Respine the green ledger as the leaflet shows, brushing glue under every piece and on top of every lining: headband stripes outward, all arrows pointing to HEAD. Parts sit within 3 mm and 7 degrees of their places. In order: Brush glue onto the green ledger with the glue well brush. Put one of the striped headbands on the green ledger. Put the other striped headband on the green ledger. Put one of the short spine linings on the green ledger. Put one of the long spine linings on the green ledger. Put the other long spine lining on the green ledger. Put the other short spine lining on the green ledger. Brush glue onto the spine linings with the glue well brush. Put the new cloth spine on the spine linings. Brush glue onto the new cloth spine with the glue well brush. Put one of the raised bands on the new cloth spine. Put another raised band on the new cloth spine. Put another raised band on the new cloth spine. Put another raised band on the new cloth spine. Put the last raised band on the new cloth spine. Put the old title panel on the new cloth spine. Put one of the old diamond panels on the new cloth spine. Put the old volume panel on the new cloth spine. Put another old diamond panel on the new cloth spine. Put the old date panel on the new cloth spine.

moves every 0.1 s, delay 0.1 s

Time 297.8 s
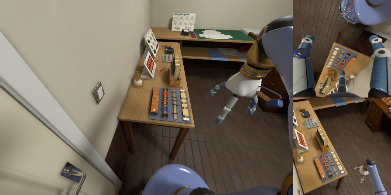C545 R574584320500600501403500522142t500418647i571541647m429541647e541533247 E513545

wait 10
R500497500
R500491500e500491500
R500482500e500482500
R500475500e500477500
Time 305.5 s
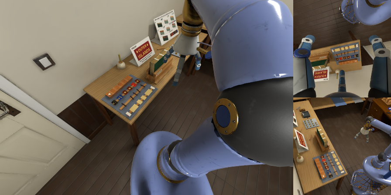C554 R533580345500600501402500483142t500418647i571541647m429541647e531530264 E490554

B530458534
B533455537
B536451540
B538448543
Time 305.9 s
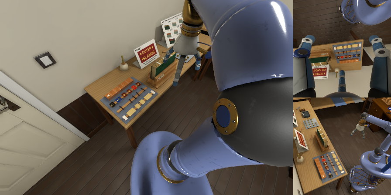C554 R533580345500600501402500483142t500418647i571541647m429541647e529530262 E490554

B540445545
B542443546
B544441548
B545440549
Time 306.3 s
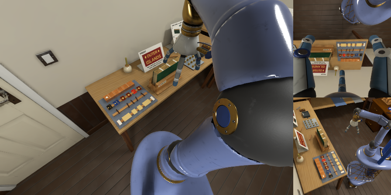C554 R533580345500600501402500483142t500418647i571541647m429541647e529530262 E490554

B546438550
B546438550
B546438551
B545440550
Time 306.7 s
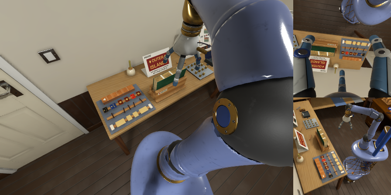C554 R533580344500600501402500483142t500418647i571541647m429541647e528530261 E490554

B544440549
B543442547
B541443546
B540446544
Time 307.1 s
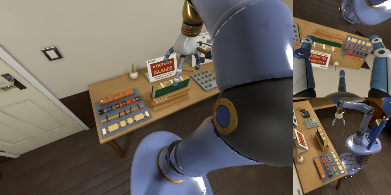C554 R533580344500600501402500483142t500418647i571541647m429541647e531530264 E490554

B538449542
B535452539
B531456536
B529460532
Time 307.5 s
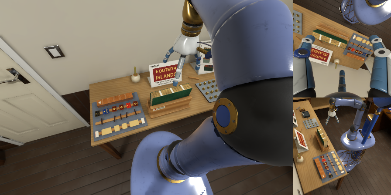C554 R533580344500600501402500483142t500418647i571541647m429541647e529530262 E490554

B526464529
B522468525
B518473521
B515479517
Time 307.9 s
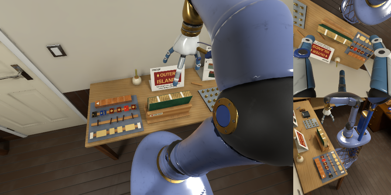C554 R533580344500600501402500483142t500418647i571541647m429541647e530530263 E490554

B512484513
B508489509
hold
hold
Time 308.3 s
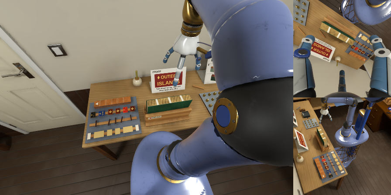C554 R533581344500600501402500483142t500418647i571541647m429541647e531530264 E490554

hold
hold
hold
hold
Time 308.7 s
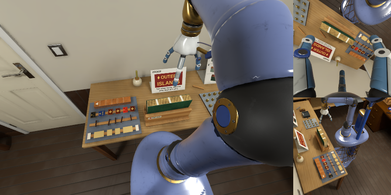C554 R533580344500600501402500483142t500418647i571541647m429541647e531530264 E490554

hold
B504499501
B512498503
B517497504
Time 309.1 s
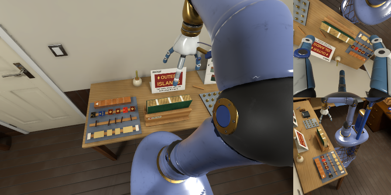C554 R533580345500600501402500483142t500418647i571541647m429541647e531530264 E490554

B514498503
hold
hold
hold
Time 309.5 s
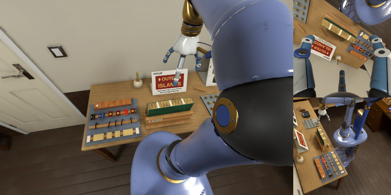C554 R533580345500600501402500483142t500418647i571541647m429541647e531530264 E490554

hold
hold
hold
hold
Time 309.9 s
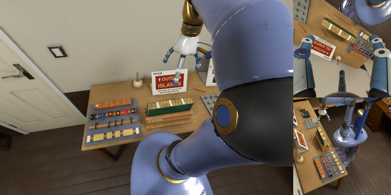C554 R533580345500600501402500483142t500418647i571541647m429541647e531530264 E490554

hold
R496500505500503500500t500504500i496498500m504498500
R492501512500506501500t500510500i492495500m508495500
R486511522501511502500t500512500i490494500m510494500
R481522529501515502500t500510500i491495500m509495500
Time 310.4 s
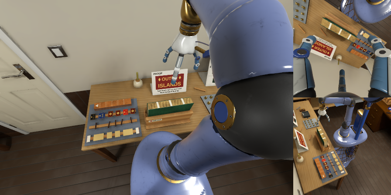C554 R532581347500600501401500487137t500423647i566538647m434538647e531530267 E490554

R477529534501518502500t500507500i491495500m509495500
R476531536502519502500t500505500i491495500m509495500
R476532537502519502500t500505500i491495500m509495500
R476531536502519503500t500506500i491495500m509495500
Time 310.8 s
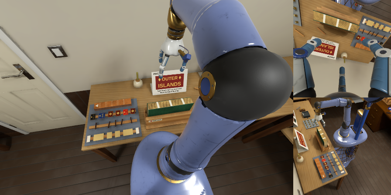C554 R523591360497600502401497511112t500435647i554531647m446531647e530530278 E490554

R475531536503520503500t500507500i491495500m509495500
R475531536503520503500t500508500i490494500m510494500
R475531536502519503500t500508500i490494498m510494498
R476532537502519503500t500508499i490494493m510494493
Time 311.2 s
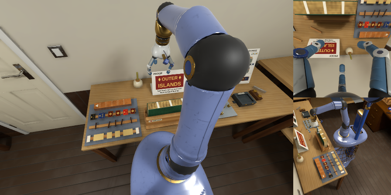C554 R513604375495600505408493538089t500443647i543525647m457525647e527534292 E490554

R476532537503519502500t500508500i490494489m510494489
R476531536503519502500t500508499i491495488m509495488
R476531536503519503500t500511493i496498494m504498494
R476532536502520503500t500512489i497499496m503498496
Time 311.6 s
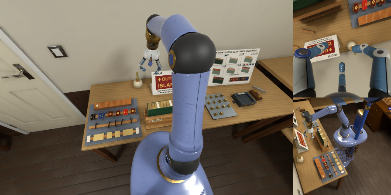C554 R503617391494599508421490561061t500453647i530517636m470517636e522540307 E490554

R476531536502520503500t500512488
R475531537503519503500t500509497i494496497m506497497
R476531537503519502500t500498502i500499500m501500500
R476532537503520502500t500499499m499501500
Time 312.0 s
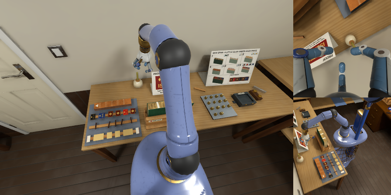C554 R493630406493599512442486580045t500469635i526515632m474515632e516551321 E490554

R476532536503519503500t500502497i498499499m502499499
R476531536503519503500t500500498i501501500m498501500
R476530535502518503500t500501498
R478529532502517502500m498501501
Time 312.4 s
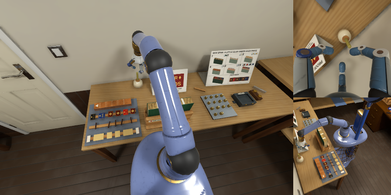C554 R483643421493599516466483593044t500469634i525514632m475515632e508567334 E490554

R486526522502512501500
R493521511502506501500
R498512504
hold
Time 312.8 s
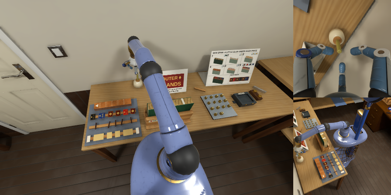C554 R477654430495598518483481597046t500469633i527515632m473516632e503584341 E490554

R500500501
hold
hold
hold
hold
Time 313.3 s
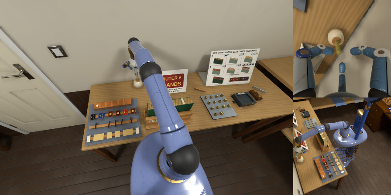C554 R476655431494598519484481597046t500469633i527515632m473516633e503584341 E490554

R505506502t500504500i496498500m504497500
R508515504
R508527504i496498500m504497500
R505535503i500499500m501500500
R503539501t500505498i495497498m505497497
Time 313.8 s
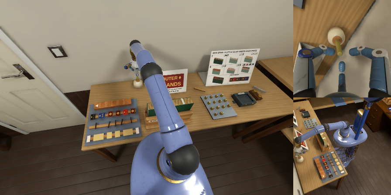C554 R479663432494598519484481597038t500473633i523513632m477513633e504588343 E490554

R502539500t500502500i499499500m502499500
R501531500t500502499i496498499m504498499
R500521500t500506497i491495495m509495495
R500510499t500501500i499500500m501500500
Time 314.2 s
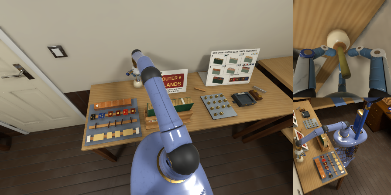C554 R480676432494598519484481597032t500475632i521512632m480512632e504593345 E490554

Ri503502502m497502502
R500500500t500497502
R500500500
Rt500503501i498499501m502499501
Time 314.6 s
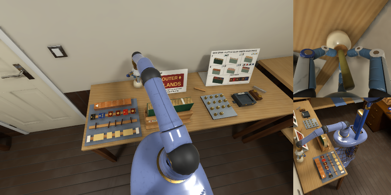C554 R480679432494598519484480597030t500477632i520512632m480511632e504595345 E490554

Rt500506501i496498501m504498501
Rt500506500
Rt500504500i496497500m504497500
Rt500503500i495497500m505497500
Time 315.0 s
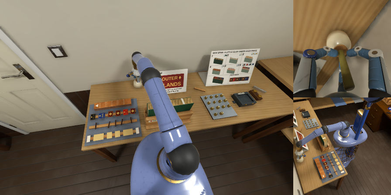C554 R480679432494598519484480597024t500481633i518510633m483510633e504595345 E490554

Rt500503500i495497500m505497500
Rt500504500i495497500m505497500
Rt500504500i495497500m505497500
Rt500502498i496498497m504498497
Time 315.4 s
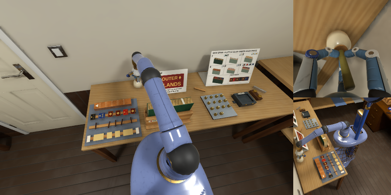C554 R480679432494598519484480597013t500485633i513507634m488507634e504595345 E490554

Rt500507494i489494491m511494491
Rt500512490i483490484m517490484
Rt500513491i483490485m517490485
hold
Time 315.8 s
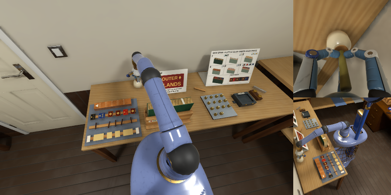C554 R480679432494598519484481597011t500486632i511506632m489506632e504594345 E490554

Ri484491487
Rt500512491
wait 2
R500489500
R500477500
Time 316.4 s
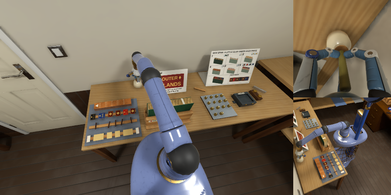C554 R480679432494598519484481597011t500486632i511506632m489506632e504595345 E490554

R500462500
R502452499
R508446494
R515446487
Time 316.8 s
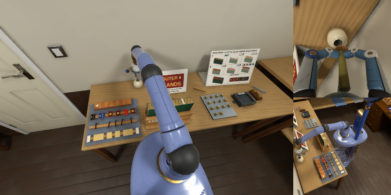C554 R480662432494598519484480597011t500486632i511506632m489506632e505583342 E490554

R520448482
R524451480
R529458475
R535466470
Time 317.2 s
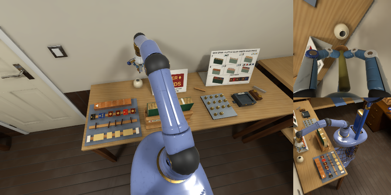C554 R487643426494598520484480597011t500486632i511506632m489506632e509569335 E490554

R540477465
R543487463
R544492462
R545493462t500513490i485490488m516490487
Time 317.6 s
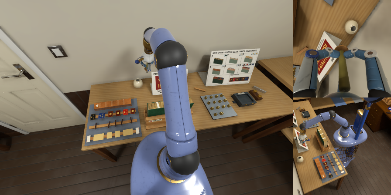C554 R503633412494598520484479596011t500486632i511506632m489506632e517551322 E490554

R545493462
R545494462
R545494462
R545494461
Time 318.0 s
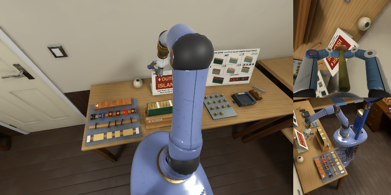C554 R521630396494598520484479596011t500486632i511506632m489506632e526540308 E490554

R545494461
R545494462
R545494462
R545494462
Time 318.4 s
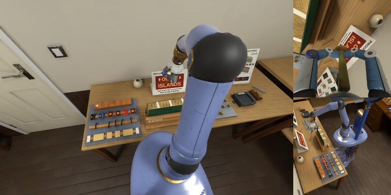C554 R539628380494598520484479596011t500486632i511506632m489506632e531534295 E490554

R545494462
R545494462
R543494464
R539496467499500500500
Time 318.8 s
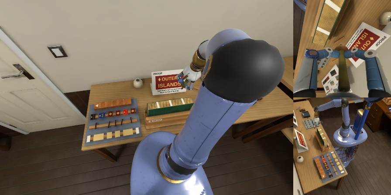C554 R558625364494598520484480597011t500486632i511506632m489506632e535531283 E490554

R528503477
R515511487
R506510495
hold
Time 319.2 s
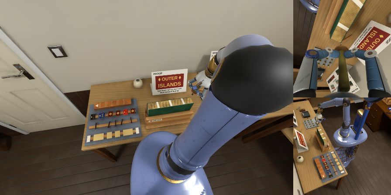C554 R569626354494598519484480597011t500486632i511506632m489506632e536531279 E490554

hold
hold
R500503501498500499500
R500506501495500498500
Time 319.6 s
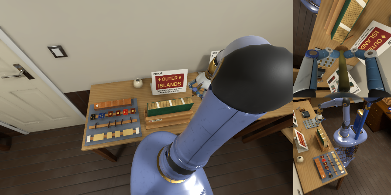C554 R570627354494598519484480597011t500486632i511506632m489506632e536531279 E490554

R500510501493500498500
R499512501492500498500
R499511500493500498500
R500508500495500499500
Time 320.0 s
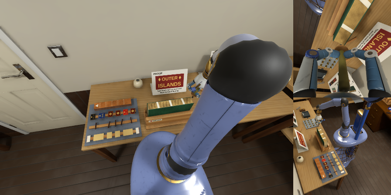C554 R570631354497599510483489598011t500486632i511506632m489506632e537532285 E490554

hold
R498501500t500513489i486490489
R488500498
R477500495
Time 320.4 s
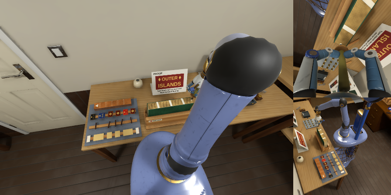C554 R569633354497600506483494598011t500486632i511506632m489506632e537532288 E490554

R471499494
R470499494
R471500495
R471500495
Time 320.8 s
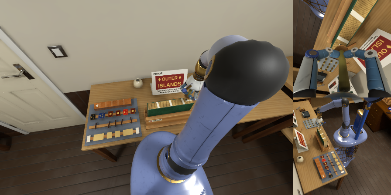C554 R559633352498600506483494598011t500485632i511506632m489506632e534531282 E490554

R471499495
R471499495
R470500495m515489487
R471500495
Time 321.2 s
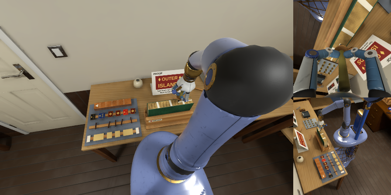C554 R547633350498600506483494598011t500485632i511506632m489506632e532530277 E490554

R471500494
R471500495
R470500495
R470499495
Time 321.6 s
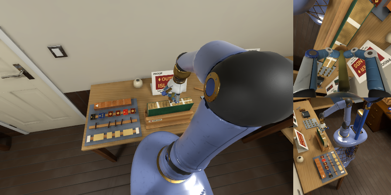C554 R534634348498600506483494598011t500485632i511506632m489506632e531530274 E490554

R471499494
R471500494
R471500495
R471500495t500514488
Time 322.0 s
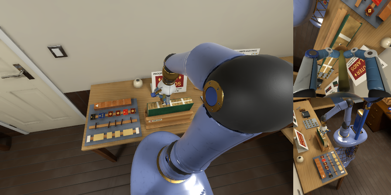C554 R522633345498600506483494598011t500485632i511506632m489506632e530530272 E490554

R471500495
R471500495
R471500495
R473500495500500500500
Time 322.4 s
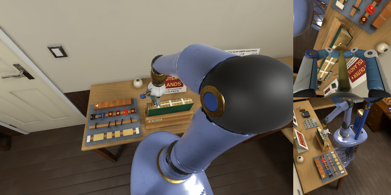C554 R510634343498600506483494598011t500485632i511506632m489506632e529530272 E490554

R483500497
R493498499
R499491500
R500484500
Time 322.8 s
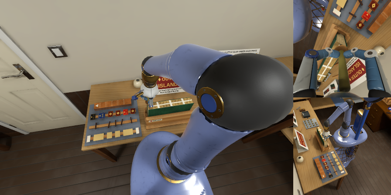C554 R502633342498600506483494598011t500485632i511506632m489506632e528530273 E490554

R501481500
R501483500
R500489501
hold
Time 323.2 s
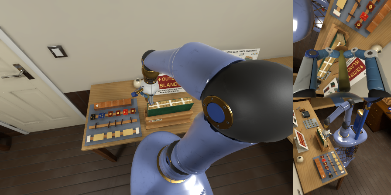C554 R502627342498600506483494598011t500485632i511506632m489506632e529530269 E490554

hold
hold
R499498508
R496498518
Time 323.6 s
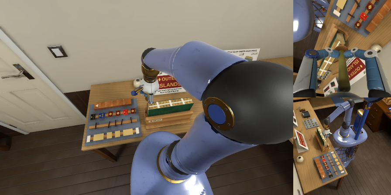C554 R502626342498600506483494598011t500485632i511506632m489506632e529530269 E490554

R492501531501500500500
R489505542502500501500
R488509548502500501500
R488513550503500501500
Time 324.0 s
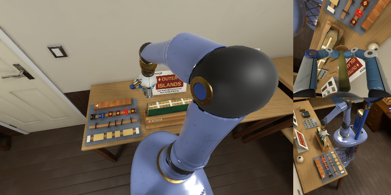C554 R499626354497600507483493598011t500485632i511506632m489506632e526531280 E490554

R488517550503500501500i487490490m514489488
R487519549503500501500
R487522548503500501500
R488523547504500501500
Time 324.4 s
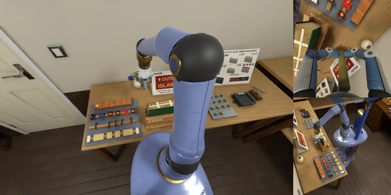C554 R494632375496600509484491598011t500485632i511506632m489506632e522537300 E490554

R488524547
R488524547503500501500
R488525547503499501500
R489525547504499501500
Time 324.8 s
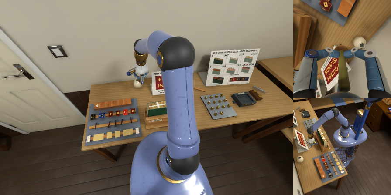C554 R489642394496599511484488598011t500485632i511506632m489506632e517547317 E490554

R489525547504500501500
R488524547
R487524548503500501500
R488526546504500501500
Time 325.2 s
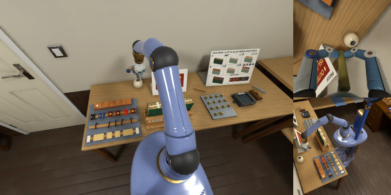C554 R485652414495599514483485598011t500485632i511506632m489506632e512563333 E490554

R490531537
R493536526503500501500
R495538516
R497536508
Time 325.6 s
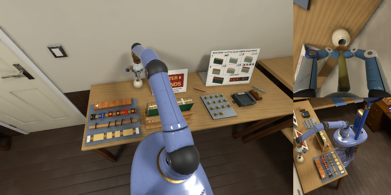C554 R481665429494598517484483597011t500485632i511506632m489506632e509585343 E490554

R498530504
R499522503
R500512501
R500504500
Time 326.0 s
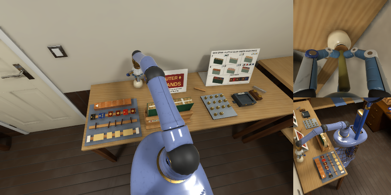C554 R480678432494598518484482597011t500485632i511506632m489506632e508594346 E490554

hold
Rt500515487
Rt500512491i490492493m511492491
Rt500504497i496497498m504497497
Rt500499500i501500500m500500501
